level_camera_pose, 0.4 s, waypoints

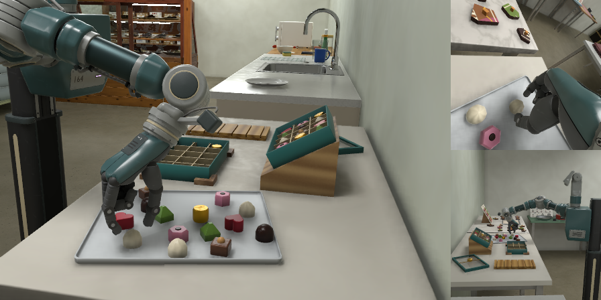R -136 310 631, 0 100 -1, -83 0 -55, 21, tips 15 21 124, 15 72 125, 6 43 74, -10 40 66, -21 39 59. Base. Camera 352, 1 29 96, 100 -3 0
R466577408500600499417500445021t500500500i500500500m500500500r500500500l500500500 B500500500

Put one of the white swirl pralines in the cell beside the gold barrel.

R466581408500600499417500445014t500504500i500496500m500500499r500500499
